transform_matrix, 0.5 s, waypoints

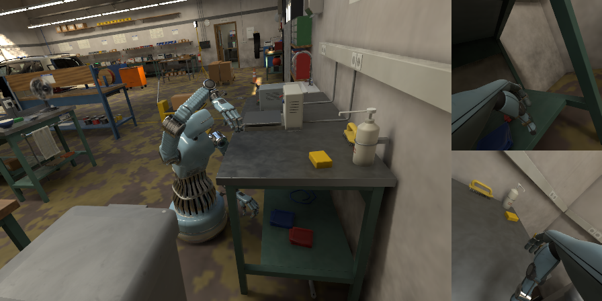R 527 95 1008, 0 0 -100, 100 0 0, 108, tips 16 23 126, 25 155 127, 7 155 127, -11 156 122, -28 156 103. L 543 128 393, 27 -18 -95, -94 -27 -21, 48, tips 16 -57 127, 25 -121 127, 6 -122 127, -11 -122 122, -28 -125 106. Camera 1452 -525 1417, -77 46 -44, 56 82 -12
right matrix: 0.000 1.000 -0.001 0.527 1.000 0.000 0.001 0.095 0.001 -0.001 -1.000 1.008; gripper: 0.108; thumb: 0.016 0.023 0.126; index: 0.025 0.155 0.127; middle: 0.007 0.155 0.127; ring: -0.011 0.156 0.122; little: -0.028 0.156 0.103
left matrix: 0.221 -0.939 0.265 0.543 -0.944 -0.274 -0.183 0.128 0.244 -0.210 -0.947 0.393; gripper: 0.048; thumb: 0.016 -0.057 0.127; index: 0.025 -0.121 0.127; middle: 0.006 -0.122 0.127; ring: -0.011 -0.122 0.122; little: -0.028 -0.125 0.106

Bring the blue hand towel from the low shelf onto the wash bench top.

right matrix: 0.000 1.000 -0.001 0.527 1.000 0.000 0.001 0.094 0.001 -0.001 -1.000 1.009
left matrix: 0.520 -0.749 0.411 0.530 -0.854 -0.464 0.235 0.319 0.015 -0.474 -0.881 0.317; thumb: 0.016 -0.056 0.127; middle: 0.006 -0.121 0.127; ring: -0.011 -0.123 0.122
